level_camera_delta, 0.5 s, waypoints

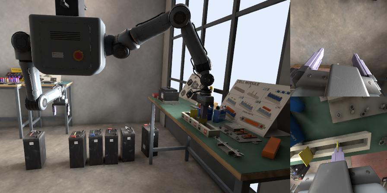R 337 281 939, 0 100 0, 20 0 -98, 1. L -667 424 1364, 0 100 0, 100 0 7, 94. Base. Camera 1175, 1 19 98, 100 -3 0

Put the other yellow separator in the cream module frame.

R500502500500500500517 L500500500
